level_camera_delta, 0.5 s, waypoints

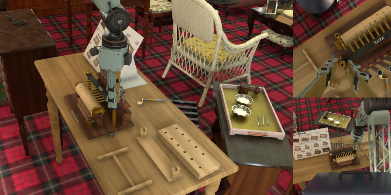R -80 717 1009, 0 100 0, 20 0 98, 30. Camera 1648, 4 57 82, 100 -7 0

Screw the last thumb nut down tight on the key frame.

R500500500500499500489
